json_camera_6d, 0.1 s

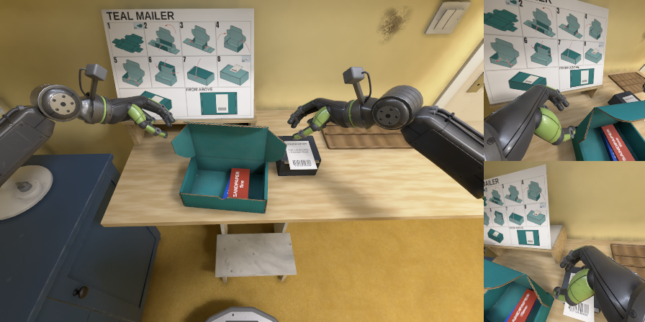R 140 -85 569, -70 49 52, 3 -71 70, 40, tips 15 19 124, 23 75 125, 6 74 125, -10 41 66, -22 39 60. L -201 -90 576, 70 52 49, -3 71 -71, 40, tips 15 -19 124, 24 -75 125, 6 -74 126, -10 -41 66, -21 -40 59. Base. Head 0 49. Camera 1411, 0 -66 -75
{"right": {"position": [0.140, -0.085, 0.569], "rotation": [-0.714, -0.506, -0.483, 0.028, -0.711, 0.703], "gripper": 0.040, "thumb": [0.015, 0.019, 0.124], "index": [0.023, 0.075, 0.125], "middle": [0.006, 0.074, 0.125], "ring": [-0.010, 0.041, 0.066], "little": [-0.022, 0.039, 0.060]}, "left": {"position": [-0.201, -0.090, 0.576], "rotation": [0.716, -0.478, -0.509, -0.031, 0.706, -0.707], "gripper": 0.040, "thumb": [0.015, -0.019, 0.124], "index": [0.024, -0.075, 0.125], "middle": [0.006, -0.074, 0.126], "ring": [-0.010, -0.041, 0.066], "little": [-0.021, -0.040, 0.059]}, "base": [0.000, 0.000, 0.000], "head": [0.000, 0.849]}

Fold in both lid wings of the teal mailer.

{"right": {"position": [0.139, -0.080, 0.563], "rotation": [-0.697, -0.543, -0.468, 0.088, -0.713, 0.696], "gripper": 0.032, "thumb": [0.015, 0.024, 0.124], "index": [0.024, 0.066, 0.125], "middle": [0.006, 0.069, 0.125], "ring": [-0.010, 0.041, 0.066], "little": [-0.021, 0.039, 0.060]}, "left": {"position": [-0.198, -0.086, 0.580], "rotation": [0.716, -0.447, -0.537, -0.057, 0.729, -0.682], "gripper": 0.040, "thumb": [0.015, -0.019, 0.124], "index": [0.024, -0.075, 0.125], "middle": [0.006, -0.074, 0.126], "ring": [-0.010, -0.041, 0.066], "little": [-0.021, -0.040, 0.059]}, "base": [0.000, 0.000, 0.000], "head": [0.000, 0.849]}
